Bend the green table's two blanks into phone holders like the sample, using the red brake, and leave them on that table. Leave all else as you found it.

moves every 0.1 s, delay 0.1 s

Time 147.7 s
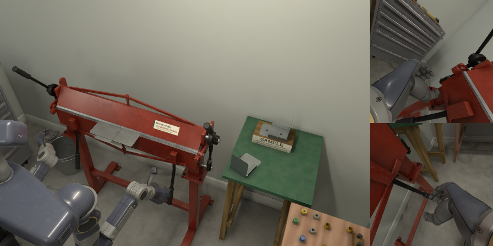C544 R478823479491565576589539478040t515519624i521574625m504575625r488574622l472576609e417803383 L339799544526531591596492475040t515481624i521426626m504426626r488425621l473423609e325803421

R511526504496504483500 L515545494486509507500
R511525505496504484500 L516545495486509508500
R511525507496503485500 L516545496486509508500
R511525509497503487500 L516544497486509507500
R509525512497503490500 L515541499488508506500
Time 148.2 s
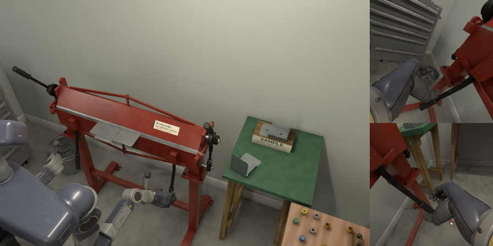C544 R484838483515569571595510470040t515519624i521574625m504575625r488574622l472576609e419803383 L348826541534557574592497460040t515481624i521426626m504426626r488425621l473423609e325803421

R509524515498502493500 L514538502490506505500
R509522518499501496500 L514535507492505504500
R508521519 L514532511494504503500
R505515515 L512528515497502502500
R503509509 L511523516
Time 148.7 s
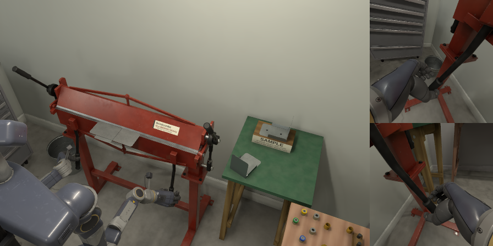C544 R489849493521570569595503468040t515519624i521574625m504575625r488574622l472576609e429804392 L355845546535569563588497453040t515481624i521426626m504426626r488425621l473423609e325804432

R501504503 L508515513e498499523
L505509508
L501504504
hold
hold
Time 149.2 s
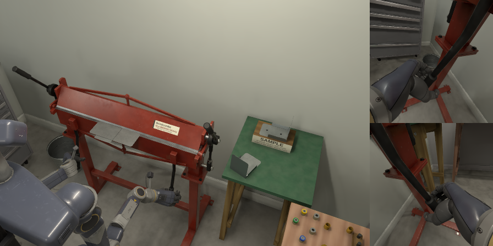C544 R489851493521570569595503468040t515519624i521574625m504575625r488574622l472576609e430803393 L358850550535569563588497453040t515481624i521426626m504426626r488425621l473423609e325803439

hold
hold
hold
L499500500
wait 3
R501503503t500505500i500495500m500495500r500495500l501494500 L501502503t500495501i500506500m500506500r500504500l500506500
R502506506 L503506505
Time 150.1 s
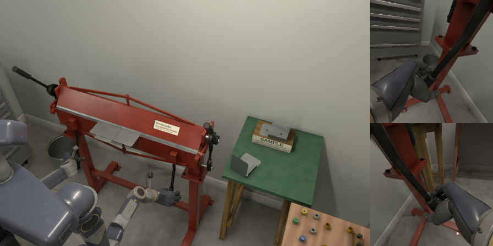C544 R489851494521570569595503468040t515520624i521574625m504575625r488574622l472576609e430803394 L358851550535569563588497453039t515481624i521426626m504426626r488425621l473423609e325803440

R502507507t500505500i500495500m500495500r500495500l500494500 L504507506t500495500i500506500m500506500r500504500l500505500
R502506507t500504500i500495500m500495500r500495500l500495500 L504506506t500494500i500506500m500506500r500504500l500505500
Rt500503500i500495500m500495500r500495500l500495500e508499504 L502503503t500494500i500506500m500506500r500504500l500505500
R500500501t500503500i500494500m500495500r500495500l500495500 L500501500t500495500i500506500m500506500r500504500l500505500
Rt500504500i500494500m500495500r500495500l500495500 Lt500494500i500506500m500506500r500504500l500504500
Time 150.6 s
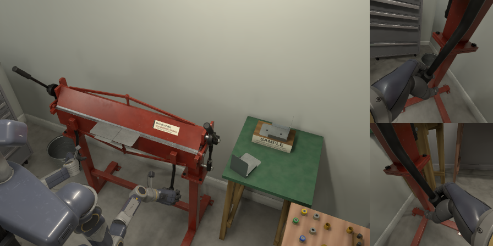C544 R490854497521570569595503468024t515527624i521565626m504566625r488565622l472566609e434803396 L360854553535569563588497453019t515472625i521437626m504437626r488432621l473433609e325803443

Rt500504500i500494500m500495500r500495500l500495500 Lt500494500i500507500m500506500r500504500l500504500
Rt500504500i500494500m500495500r500495500l500495500 Lt500494500i500507500m500506500r500504500l500499500
Rt500504500i500494500m500495500r500495500l500501500 Lt500494499i500507499m500506499r500504500
Rt500504500i500494500m500495500r500495500 Lt500494499i500506499m500506499r500504500
Rt500504500i500494500m500495500r500495500 Lt500495500r500504500
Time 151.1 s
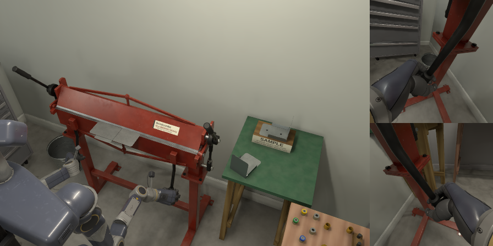C544 R490854497521570569595503468009t515532624i521556626m504558625r488557622l472563609e434803396 L360854553535569563588497453001t515463624i521447625m504447625r488438621l473434609e325803443

R498499496500501499500t500504500m500495500r500494500 L499499497500499500500i500501500m500502500r500504500
R497498493501502499500t500504500i500497499m500495500 L497498493500498500500t500497500m500499500r500505500
R494495487501504499500t500505500 L494495486501497501500t501492497i500506498m500502499r500512500
R491492480500505498500t500501500i500496499m500499500r500498499 L491493480501495501500t502480491i499514495m501505498
R489489473499507497500t501512496i499491497m500498498r501494497 L488489473502493502500t503470484i498521490m501508496r501506497l500501500
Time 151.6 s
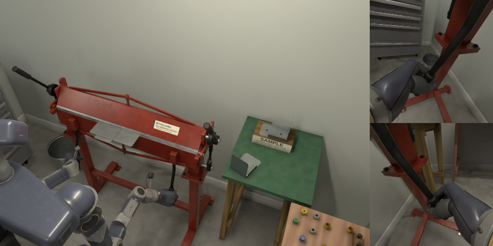C544 R489853493524569568594502465000t515537625i521553626m504551626r487554623l472564609e430804393 L358853550533569565590498456000t516459624i521446626m504450624r487445623l473434609e325804439

R487485468499508496500t502524490i498482493m500495497r501492496l501499500 L485485468503492504500r501509496
R486482466499509495500t503532485i497476490m501493496l501498500 L484481465503491505500t502474487i498521490r501507497
R487479466498509494500t503529486i499476489 L483478466503491506500r501504498l500501500
R488477467496508493500t503527487i499477490r501497499 L483476467502492507500i498521490r501504498
R489474468495507493500l500498500 L483474468502492508500
